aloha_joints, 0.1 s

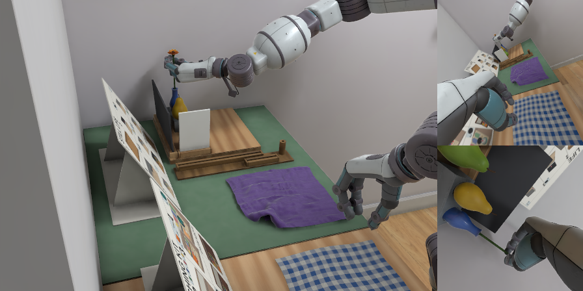R joints 93 42 -101 73 -30 -51 30, 998 -403 239, 66 -75 4, 75 66 -5, 0, tips 21 47 154, 30 66 155, 6 66 155. L joints 96 92 -92 129 91 -41 -18, 487 352 236, 0 0 -100, -64 77 0, 23, tips 22 -36 154, 30 -80 155, 6 -80 154. Torso joints 499. Base. Camera 705 1078 807, 8 -85 -51, -100 -10 1
[1.682, 1.608, -1.605, 2.255, 1.584, -0.724, -0.310, 0.19, 0.022, -0.036, 0.154, 0.030, -0.080, 0.155, 0.006, -0.080, 0.154, 1.624, 0.727, -1.758, 1.269, -0.516, -0.885, 0.521, 0.00, 0.021, 0.047, 0.154, 0.030, 0.066, 0.155, 0.006, 0.066, 0.155, 0.499, 0.000, 0.000, 0.000]

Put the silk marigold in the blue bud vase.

[1.682, 1.609, -1.605, 2.255, 1.585, -0.724, -0.310, 0.20, 0.022, -0.036, 0.154, 0.030, -0.080, 0.155, 0.006, -0.080, 0.154, 1.618, 0.724, -1.757, 1.263, -0.524, -0.885, 0.528, 0.00, 0.021, 0.053, 0.151, 0.030, 0.063, 0.154, 0.006, 0.064, 0.153, 0.499, 0.000, 0.000, 0.000]
